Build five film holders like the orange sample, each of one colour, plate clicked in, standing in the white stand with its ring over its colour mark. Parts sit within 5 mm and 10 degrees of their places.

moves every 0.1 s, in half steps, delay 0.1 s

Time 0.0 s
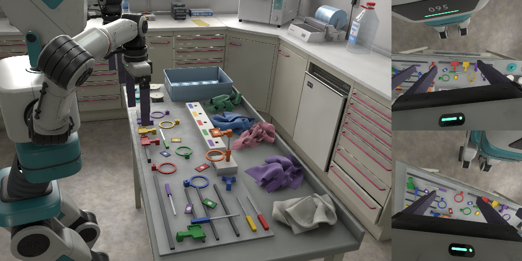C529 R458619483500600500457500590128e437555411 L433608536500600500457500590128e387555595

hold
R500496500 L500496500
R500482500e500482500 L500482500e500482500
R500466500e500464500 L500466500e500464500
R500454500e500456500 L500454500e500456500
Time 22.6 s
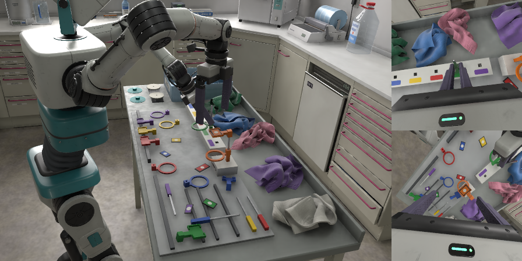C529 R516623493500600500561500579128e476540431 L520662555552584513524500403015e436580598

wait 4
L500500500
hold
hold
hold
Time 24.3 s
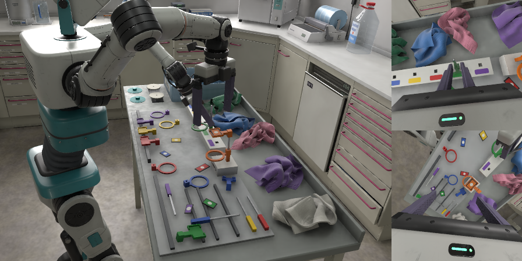C529 R515619482500600501571499571128e468539424 L520663556552584513524500403024e436580598

R482488448505522503500e452500464
R478490447508522502500e448506462
R474492450510522503500e445510460
R470494452513522505500e445516460
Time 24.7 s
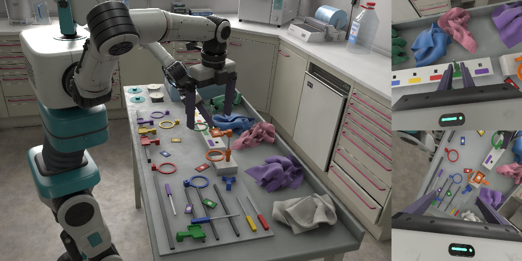C529 R512617471499600507581497559128e458539415 L520663556552584513524500403024e436580598

R467498457515520509500e446522461
R466504463517520510500
R462506470518520509500
R459508478520518510500e451538461
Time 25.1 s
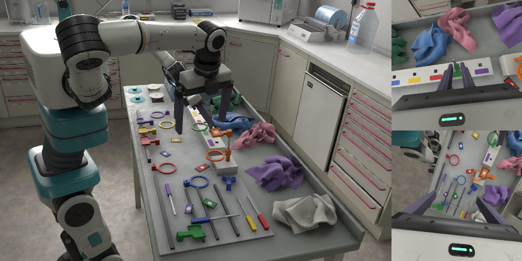C529 R505616462496598519590495544128e446544406 L520663556552584513524500403024e436580598

R462510486522516511500e457544463
R461514495523514512500e462548466
R464512502525512513500e465550470
R465512507526508511500e469550474
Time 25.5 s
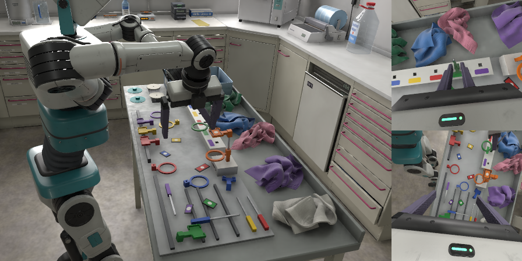C529 R496619458493593537595495532128e435554398 L520663556552584513524500403024e436580598

R467510513524506510500e472550476
R469508517523506509500e476546481
R473508519520504510500e484546484
R475506518520502510500e488544486
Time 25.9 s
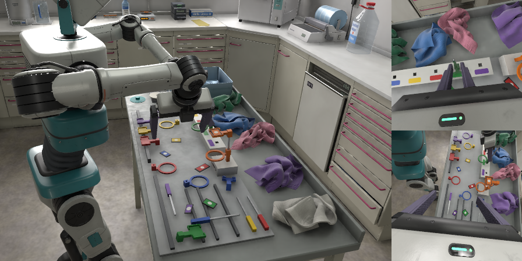C529 R488621461488582556597497525128e428567392 L520663556552584513524500403024e436580598

R478504517518500509500e490536489
R482502515515500506500e491530492
R486502515511500504500e492526493
R490500513510500503500e496522495
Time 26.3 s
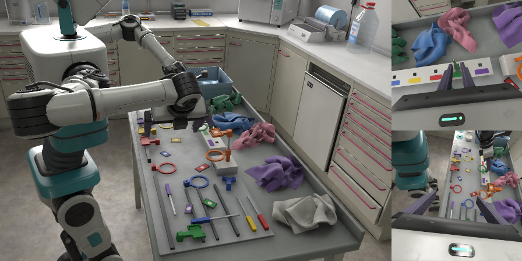C529 R484622465484574565597500524128e426573390 L520663556552584513524500403024e436580598

R493500508e499514497
R496500502502500501500
hold
hold
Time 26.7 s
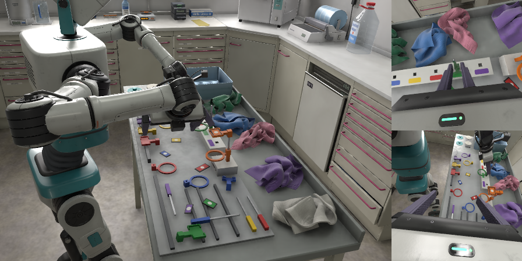C529 R482622467483571568597500524128e425576389 L520663556552584513524500403024e436580598

hold
R500520500500500500460 L492494498
R500544500500500500460 L481484496
R500576500500498500460 L464468495
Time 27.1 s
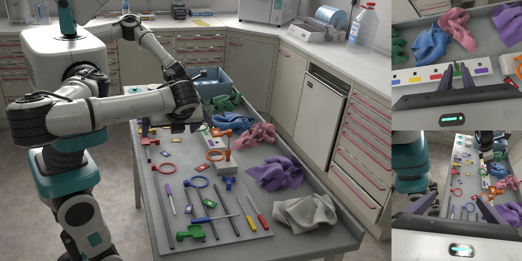C529 R482625467483571569597500524128e425576389 L518662555552584513524500403024e436580599

R502604501500498500460 L447456499499500502500
R503620499500500500460 L429446518499500506500
R501622498500500500460 L413442544497500512500
R498614499498500499463 L407442563495500516500e431450573
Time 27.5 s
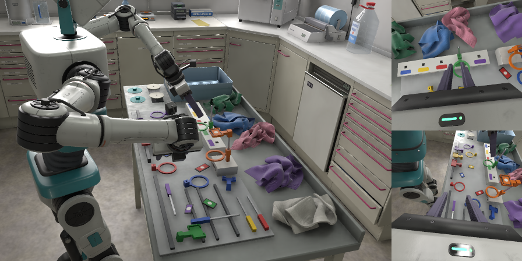C529 R483648467482570569597500525048e429578389 L505652557550586513524500403024e431572605

R500600500 L408446573495500520500
R501570498 L410448577497500521500
R500540500 L411452580497500521500
R500518500 L410454584495498520500
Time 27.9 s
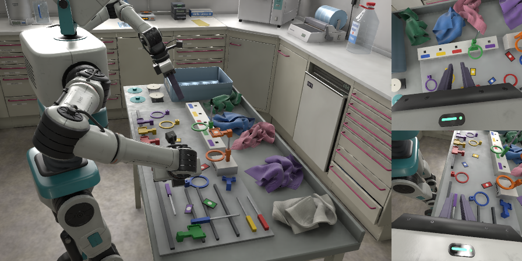C529 R483667467482570569597500525022e437582389 L486640573539592510524500403024e415563621

R500508500 L411456587494498522500
L413456588496500523500e408494545
L415458589497500521500e410496537
L415460589497500521500e411504533
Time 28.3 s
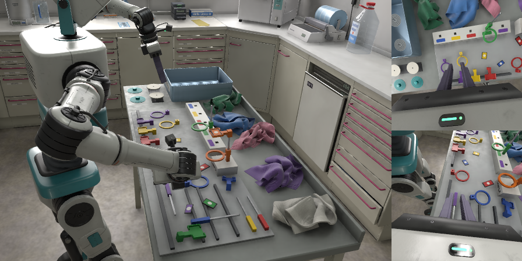C529 R483668467482571569597500525022e438582389 L467630591525597506524500403024e394562633

L414464591496500523500e416512527
L414466593496500523500e419514522
L413468595495500520500
L413472595496500519500
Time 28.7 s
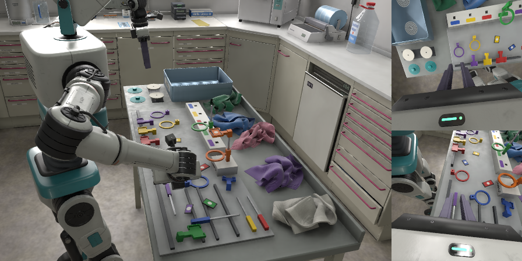C529 R483668467482571569597500525022e438582389 L448622611510599502524500403024e375564640

L416480594497500517500
L429496584499500513500
L444512567
L467516541
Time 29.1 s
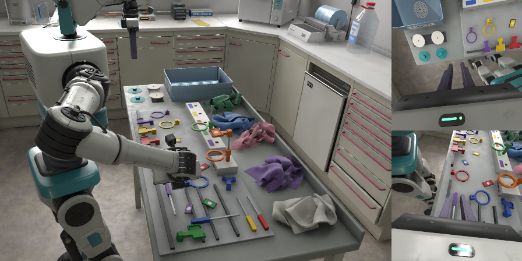C529 R483668467482571569597500525022e438582389 L431620629501600500524500403024e360570642

L487514518
L497510505
hold
hold
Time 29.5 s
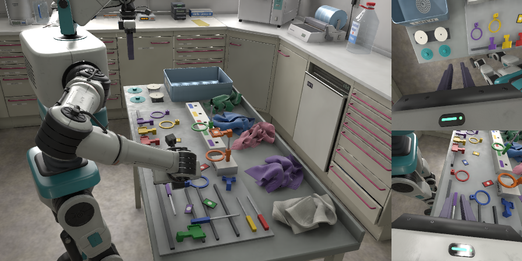C529 R483668467482571568597500525022e438582389 L428623633500600500524500403024e356573642

hold
R499516497
R499532497
R499540497
R501538498500502500500
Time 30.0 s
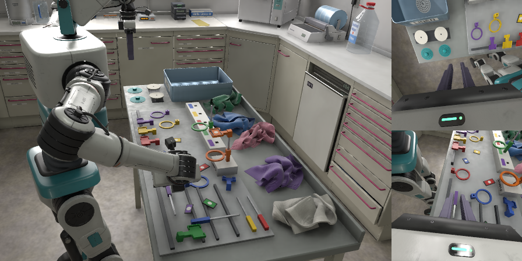C529 R482672466482571569597500525022e440582389 L428623633500600500524500403024e356573642

R500530500
R500518500e504512500
R500510500 Le501494498
R500504500
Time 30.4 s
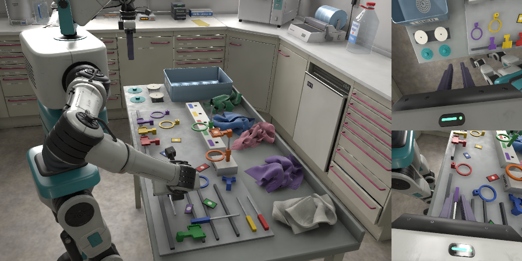C529 R483678466483570569597500524022e443585389 L428623633500600500524500403024e356573642

hold
hold
R500500500500500500478
hold
hold
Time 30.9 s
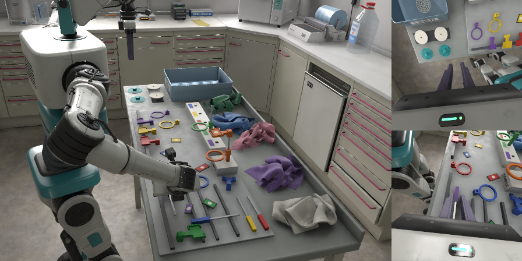C529 R483679466483571569597500524022e443585389 L428623633500600500524500403024e356572642

hold
hold
hold
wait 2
R500488500
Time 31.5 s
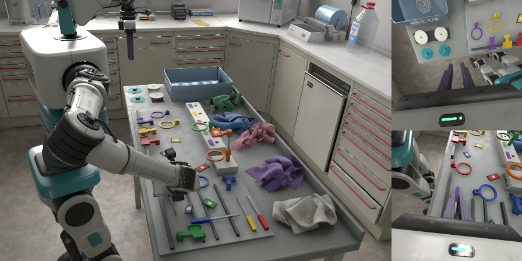C529 R483679466483571569597500524011e443585389 L428623633500600500524500403024e356572642

R499474502
R494452510494494499500
R488434523488486497500e482484499
R484438539476474493500e514484504
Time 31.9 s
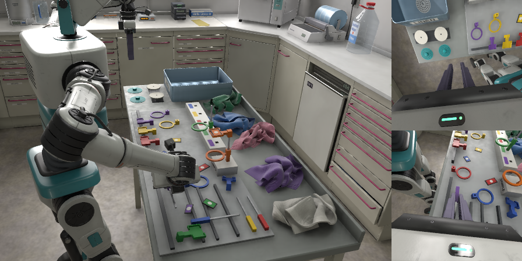C529 R482671468481573566596500527011e441582389 L428622633500600500524500403024e356572642

R483454553468462488500e557496510
R490468559462456482500e594516519
R498474562461454479500e622540533
R509478563464454474500
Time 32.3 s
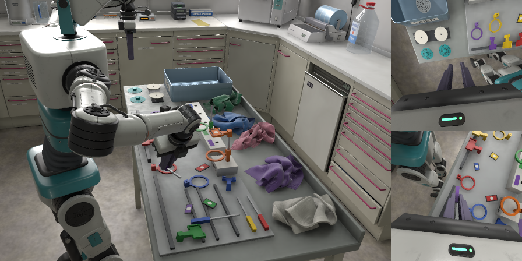C529 R479661479475589538584500554011e451582391 L428622633500600500524500403024e356572642

R518482564466456471500
R531482570468454464500
R539484575470452461500e644546646
R551486579471448455500e620514658
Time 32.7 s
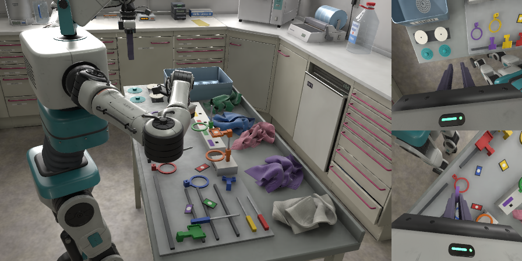C529 R483657494490599508561500579011e484596409 L428622633500600500524500403024e356572642

R564486584472442449500e594492663
R574488591478440443500e565468646
R583490591485438440500e538456616
R591496589493436438500e519474574
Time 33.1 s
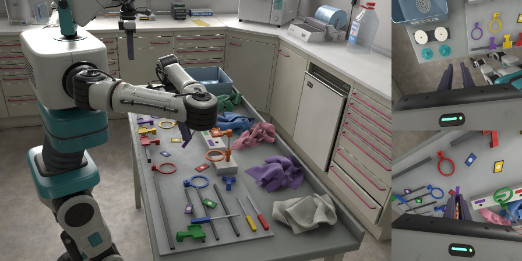C529 R498654512531595493522500598011e504595444 L428623633500600500524500403024e356573642

R597502588500436437500
R591514578505448449500
R582528565505464468500
R556534543503480483500
